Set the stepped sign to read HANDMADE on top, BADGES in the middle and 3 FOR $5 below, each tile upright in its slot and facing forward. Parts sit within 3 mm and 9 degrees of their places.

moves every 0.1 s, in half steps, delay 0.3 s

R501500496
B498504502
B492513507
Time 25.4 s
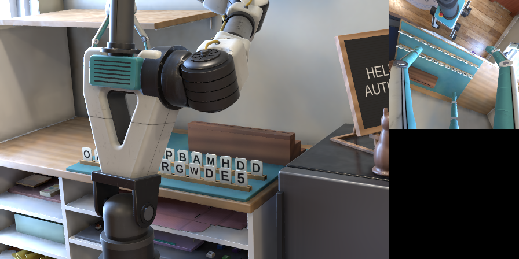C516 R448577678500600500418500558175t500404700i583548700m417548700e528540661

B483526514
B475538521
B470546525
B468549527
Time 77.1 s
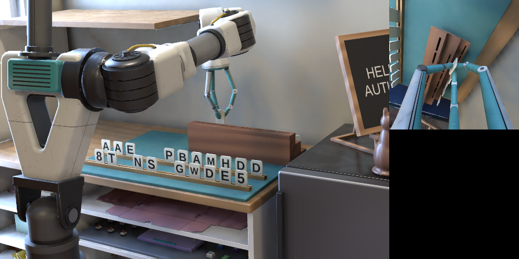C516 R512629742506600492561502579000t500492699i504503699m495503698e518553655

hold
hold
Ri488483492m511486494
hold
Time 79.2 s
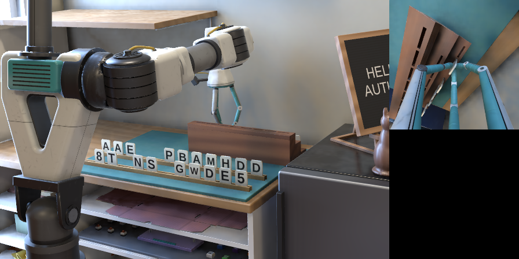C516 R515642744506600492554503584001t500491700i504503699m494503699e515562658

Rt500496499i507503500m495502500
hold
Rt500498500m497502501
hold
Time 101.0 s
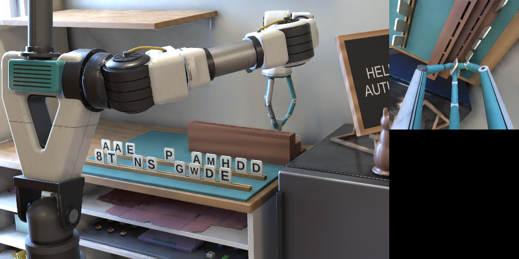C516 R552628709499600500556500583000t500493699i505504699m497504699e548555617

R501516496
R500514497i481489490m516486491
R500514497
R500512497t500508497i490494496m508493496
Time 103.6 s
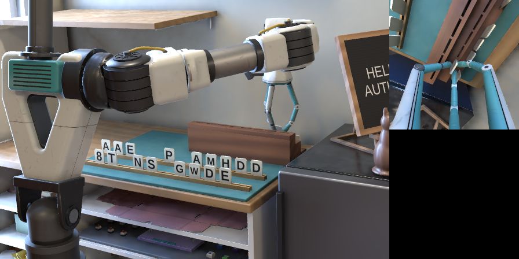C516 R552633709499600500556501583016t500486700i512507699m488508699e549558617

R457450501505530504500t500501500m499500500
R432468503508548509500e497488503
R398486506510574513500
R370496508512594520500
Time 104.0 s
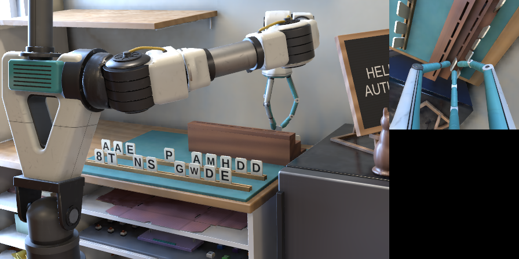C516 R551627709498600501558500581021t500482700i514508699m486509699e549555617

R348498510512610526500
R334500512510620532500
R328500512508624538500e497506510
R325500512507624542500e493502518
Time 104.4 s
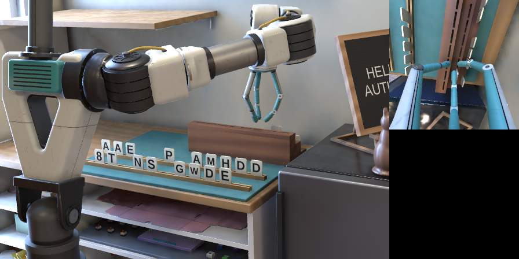C516 R537623711494600507583501556020t500483700i514508699m486508699e549553615

R325500512503624547500e492500519
R326500511500622550500
R326502511498622556500
R326502511495618559500
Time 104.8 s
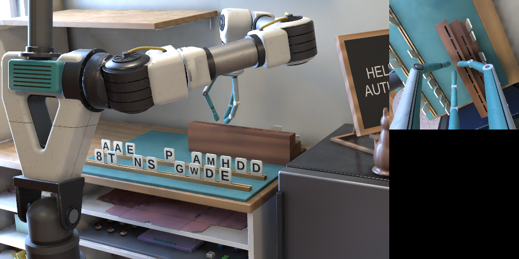C516 R509623715485597520598516493020t500483700i514508699m485508699e550553614

R329502511493614562500e472496555
R332502510490610565500e466492563
R336510511487604565500e461494569
R342518511486598567500e455504575
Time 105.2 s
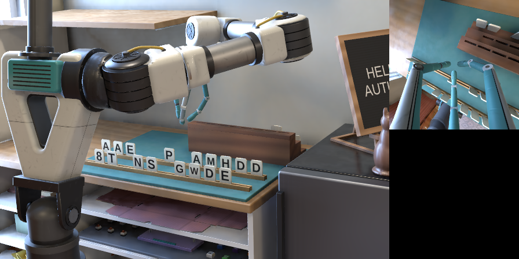C516 R480623718477591533564540435020t500483700i514508699m485508699e547552619

R357536508486588564500e451514577
R373554505485576558500
R401556503489560548500
R431548502492542535500
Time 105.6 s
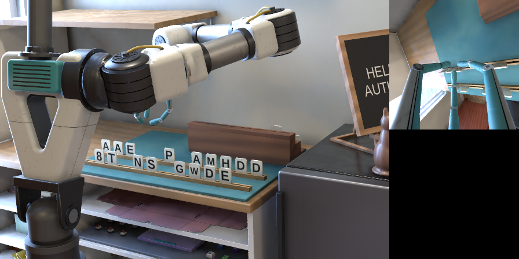C516 R452623721469584544501547412020t500483700i514508699m485508699e541550629

R459530499495526522500
R481516497
hold
hold
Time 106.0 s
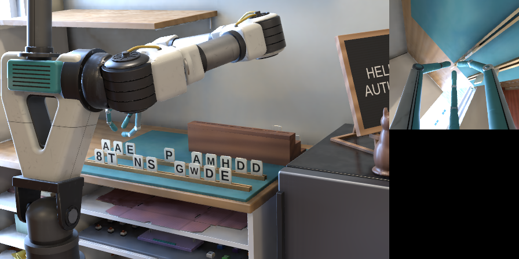C516 R434631723464578551457535417020t500483700i514508699m485508699e535554639

R500500497
hold
hold
R501510498496500502500
R502520501492500506500
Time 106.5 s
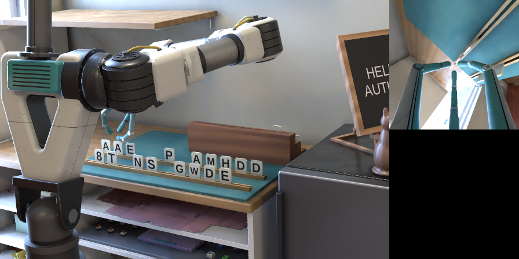C516 R432633723463577552451531419020t500483700i514508699m485508699e534556640

R503534503487500510500
R503540503483500511500
R503542500483500511500e496542507
R501538498484500510500t500503500i498499500m502499500
R500530497488498508500t500505500i497498500m504498500
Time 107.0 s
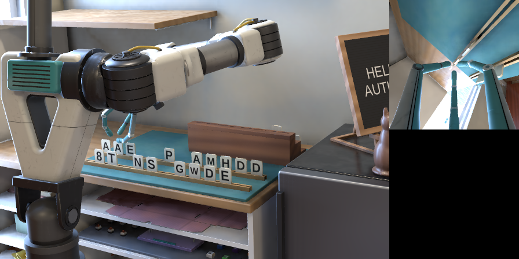C516 R432636724461578549450527418020t500483700i514508699m485508699e534558641

R500522494t500505500i497498500
R500512494495500503500t500505500i497498500m504498500
Rt500505500i496498500m504498500
Rt500505500m504498500
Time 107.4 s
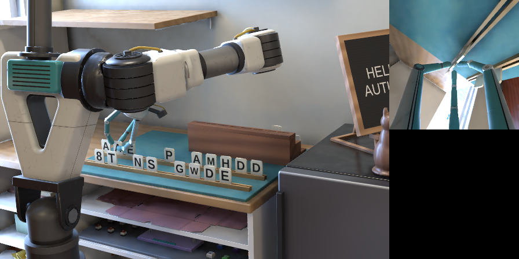C516 R431642724456580542449516415016t500486700i513508699m487507699e534564641

R500500497500500500500t500501500i496498500m504497500
Ri496497500m500499500
Ri496497500
R500496497i496497500
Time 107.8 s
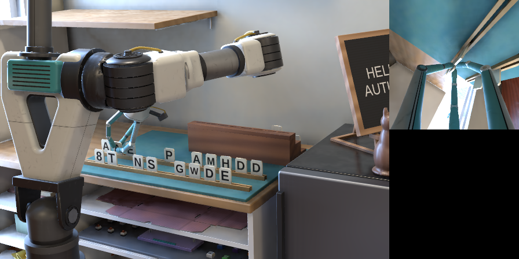C516 R431644723455580540449514415007t500491700i509506699m492505700e534565641

R500488497t500503499i499499499m502499499
R500480497t500509497i492494496m509494497
R500476494503500500500t500515494i484490492m517490493
R498480490511500493500t500518492i480487489m520488490
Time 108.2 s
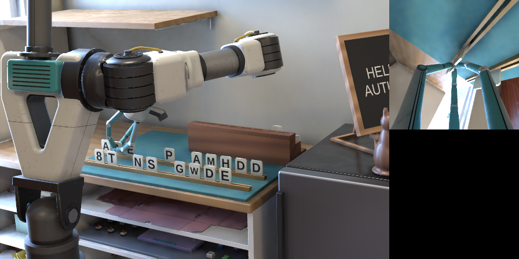C516 R431644723455580540449514415005t500490700i506504700m492505700e534565641

R495482488517500489500i481487490m518488491
R495476488517500489500
R496464489t500516494i482487491
R503434490505496494500e498460496
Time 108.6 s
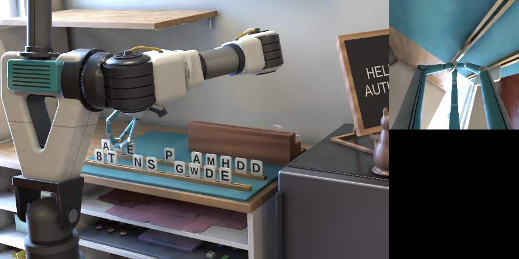C516 R431641723456580541449515415000t500492699i504504699m495504699e534563641

R512408486502488488500
R524388471502474476500
R540388455504458461500
R561408436505436444500
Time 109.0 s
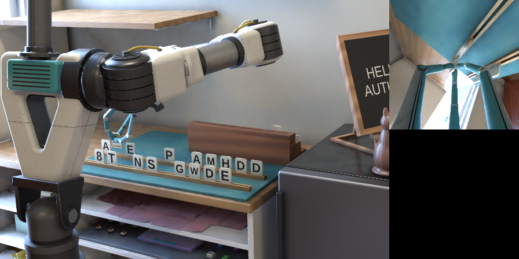C516 R431635722460579547451524417000t500493699i504504699m496504699e534557640

R579436425503416432500
R594464419498398425500
R605482421491388424500e503468481
R618492432485380427500e502476486
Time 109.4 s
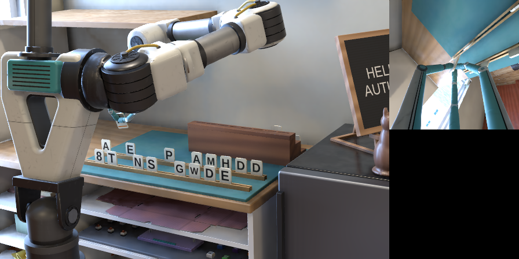C516 R437618716466585541473534410000t500492699i504504699m495504699e535545635

R626496444478376432500i483486491m517487491e499482492
R639500462471374439500e495492503
R649500479464374444500e491496511
R659502498457374451500e486500520
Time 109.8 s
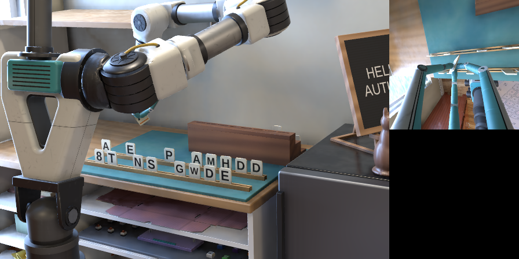C516 R454614703485596525542529414000t500492699i504504699m495504699e537538630

R669502514449374458500
R676502530443376465500
R683504544436378470500
R687506558433384477500
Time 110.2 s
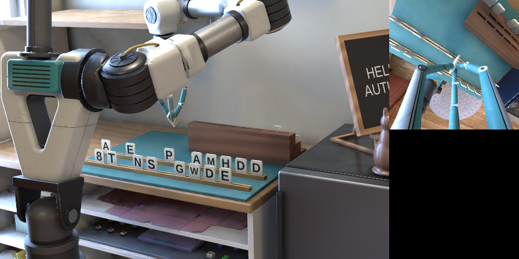C516 R479615698507600504592495462000t500492699i504504699m495504698e537537629

R689506564430390483500
R674516563432402487500
R654528559438416493500
R619548545453438494500
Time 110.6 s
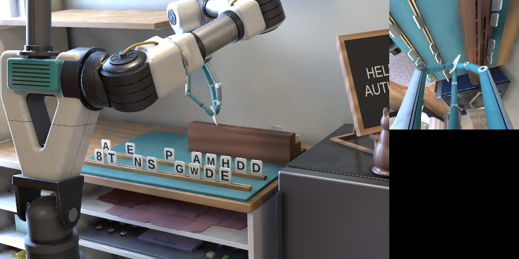C516 R510615703529594484592478533000t500492699i504504699m495504698e533538635

R585562532465456494500i483485491m517486491
R551562517480474496500
R525550508
R509532502
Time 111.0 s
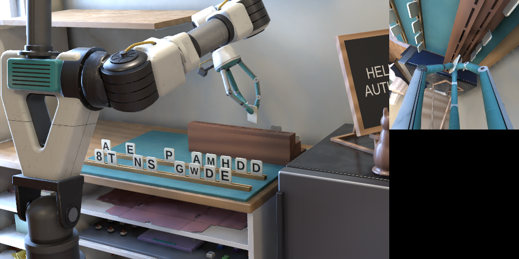C516 R536618712544584469564496577000t500492699i504504699m495504698e525542646

hold
R501508496
hold
hold
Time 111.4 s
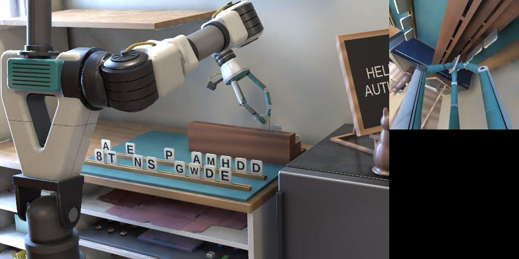C516 R543626714548581466555502584000t500492699i504503699m495503698e522547650

hold
Ri484485491
R500504497
R500508500497500500500
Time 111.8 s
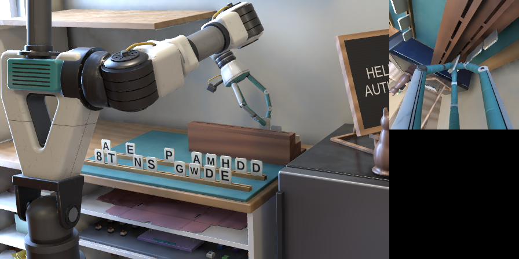C516 R543627715549581467554502584000t500492699i504503699m495503698e522548650

R500512500
R501514498
R500514497
R501514496
R498514496
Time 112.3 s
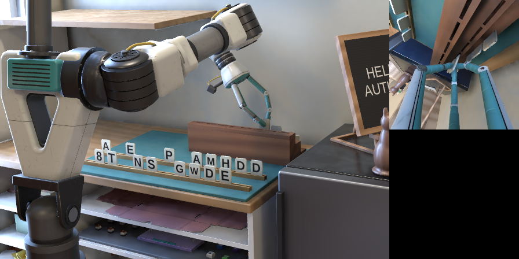C516 R543628715549580466554503584000t500492699i504503699m496503698e521549651

R500514497
R498514496m516486491
R501514496t501515495i487487493m513488493
Rt500506498i494495497m506495497
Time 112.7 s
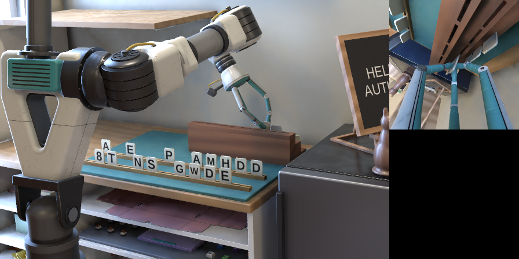C516 R543631715549580465554503584000t500492699i504503699m496503698e521550651

R501506496t500500499i501500500m500501500
Rt500499500i501501500m499501500
Rt500499500i501501500m499501500
Rt500498500i502501500m498501500
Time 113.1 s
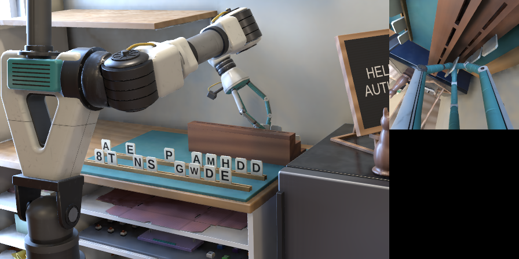C516 R543632715549580466554503584001t500491699i504503699m495503699e521551652

Rt500496500i505502500m496502500
Rt500496500i506502500m495502500
Rt500498500
Rm497501501
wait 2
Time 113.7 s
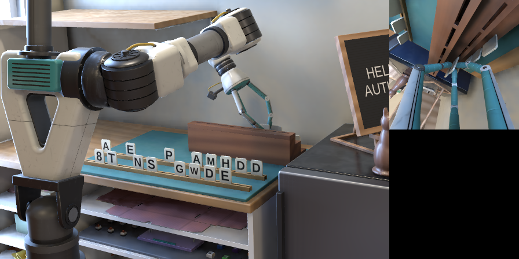C516 R543633715549580466554503584012t500486699i510506699m491506699e521551652

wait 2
R501498498
R501488498
R500474497t500498500i503501501m498501500
R500448494
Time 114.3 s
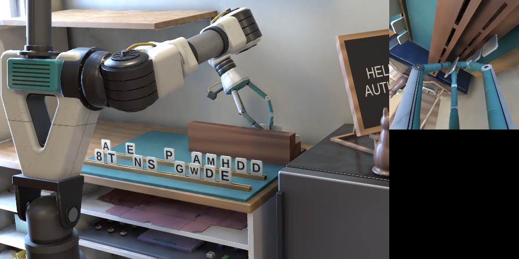C516 R543633715549580466554503584016t500486699i512507699m488507700e521551652

R500430487503500503500t500498500
R498432472505500507500i501501500
R496446449510500513500
R492466420515498523500
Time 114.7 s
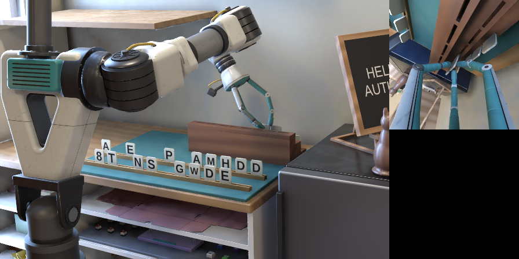C516 R543629715549580466554503584019t500484699i514508700m486508700e521550651

R488482393521498531500e597478381
R485498365525498539500
R482512347528500544500
R482534338531500547500
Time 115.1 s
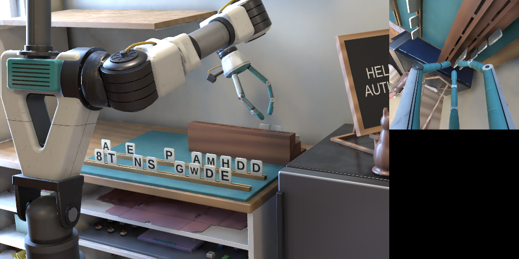C516 R542620709544585470554502584021t500483699i515508700m486508700e529543642

R480552340531500547500
R482568360528500542500
R483572384520500535500
R487562416515500526500e518546395
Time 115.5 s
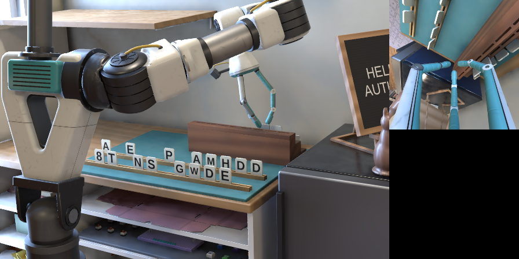C516 R538622688524596484552501585021t500483699i515509700m486508700e548543612

R491542443509500518500e508530431
R496524468505500509500
R496512483
hold
